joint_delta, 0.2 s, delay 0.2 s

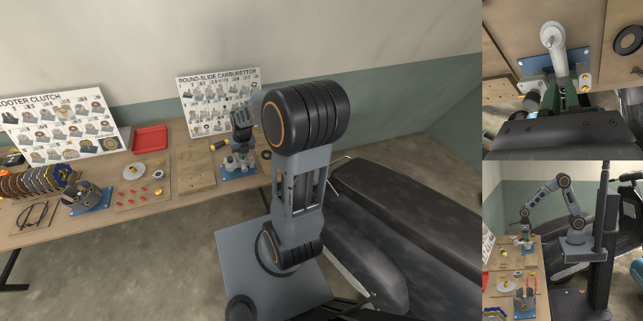R joints -2 15 120 0 46 3, 438 12 92, -1 0 -100, -2 -100 0, 12. Torso joints 459. Base. Head -17 54. Camera 10 145 650, 57 -17 -80, -29 -96 0

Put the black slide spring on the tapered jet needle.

R517474497500529493513 B500500500
